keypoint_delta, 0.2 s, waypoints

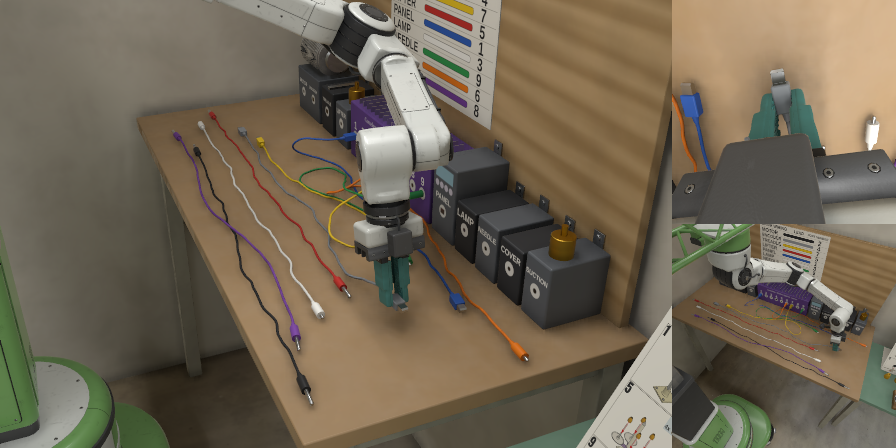R 79 665 991, 8 98 -18, -91 0 -42, 16. Base. Camera 1553, -1 48 88, 100 2 0

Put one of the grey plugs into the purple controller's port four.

R492466540490501500521501507 B500500500
